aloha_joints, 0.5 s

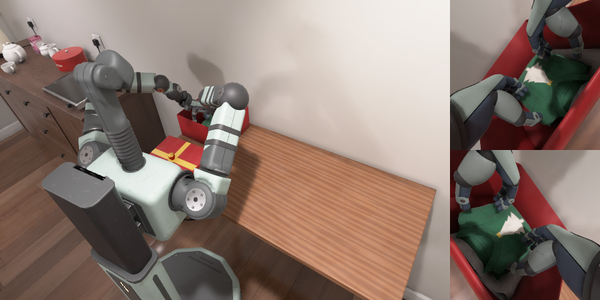R joints 130 0 50 93 42 -5 1, 546 27 70, -8 9 -99, 99 10 -7, 49, tips 12 9 105, 18 70 105, 3 70 105, -11 70 102. L joints 127 34 50 101 39 -5 -39, 554 137 72, -9 -7 -99, -93 35 6, 48, tips 13 -9 104, 17 -70 105, 3 -70 105, -10 -70 103. Torso joints 582. Base. Camera -293 -563 863, 60 42 -67, 49 -87 -11
[2.221, 0.601, 0.872, 1.769, 0.684, -0.095, -0.684, 0.60, 0.013, -0.009, 0.104, 0.017, -0.070, 0.105, 0.003, -0.070, 0.105, -0.010, -0.070, 0.103, 2.263, 0.004, 0.867, 1.616, 0.729, -0.084, 0.020, 0.60, 0.012, 0.009, 0.105, 0.018, 0.070, 0.105, 0.003, 0.070, 0.105, -0.011, 0.070, 0.102, 0.582, 0.000, 0.000, 0.000]

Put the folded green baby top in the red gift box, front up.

[2.341, 0.627, 0.921, 1.802, 0.780, -0.180, -0.657, 0.60, 0.013, -0.008, 0.105, 0.017, -0.070, 0.105, 0.003, -0.069, 0.105, -0.010, -0.070, 0.103, 2.388, 0.031, 0.920, 1.650, 0.774, -0.176, 0.038, 0.61, 0.013, 0.008, 0.105, 0.018, 0.070, 0.105, 0.003, 0.070, 0.105, -0.011, 0.070, 0.102, 0.581, 0.000, 0.000, 0.000]
